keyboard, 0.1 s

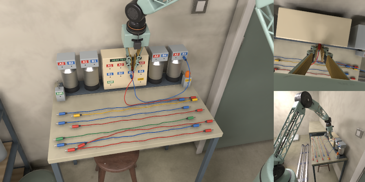R 1 674 1031, -5 97 22, 98 0 22, 12. Base. Camera 847, 2 63 77, 100 -4 0

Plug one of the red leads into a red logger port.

> s1 z11
